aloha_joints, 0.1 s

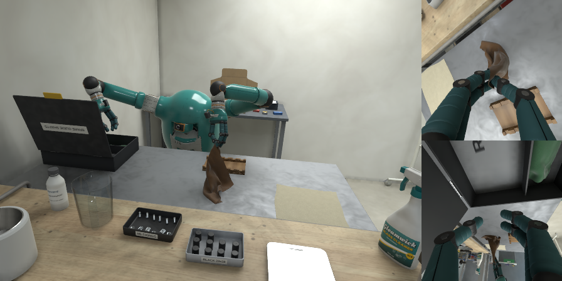R joints 136 103 -89 105 -53 77 41, 490 -292 183, 20 44 -87, -97 19 -12, 30, tips 0 -24 145, 12 23 147, -12 23 146. L joints 135 77 -82 97 -87 91 -75, 592 260 194, 38 9 -92, -50 -82 -28, 0, tips 0 7 147, 12 -3 148, -12 -4 148. Torso joints 370. Base. Camera 1670 389 621, -92 -14 -36, -16 99 3
[2.355, 1.351, -1.423, 1.687, -1.522, 1.580, -1.312, 0.00, 0.000, 0.007, 0.147, 0.012, -0.003, 0.148, -0.012, -0.004, 0.148, 2.380, 1.796, -1.557, 1.831, -0.928, 1.348, 0.720, 0.24, 0.000, -0.024, 0.145, 0.012, 0.023, 0.147, -0.012, 0.023, 0.146, 0.370, 0.000, 0.000, 0.000]

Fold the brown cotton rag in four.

[2.354, 1.351, -1.423, 1.688, -1.522, 1.580, -1.312, 0.00, 0.000, -0.004, 0.142, 0.012, 0.005, 0.144, -0.012, 0.004, 0.144, 2.380, 1.796, -1.556, 1.831, -0.929, 1.348, 0.720, 0.24, 0.000, -0.025, 0.145, 0.012, 0.023, 0.147, -0.012, 0.023, 0.147, 0.370, 0.000, 0.000, 0.000]
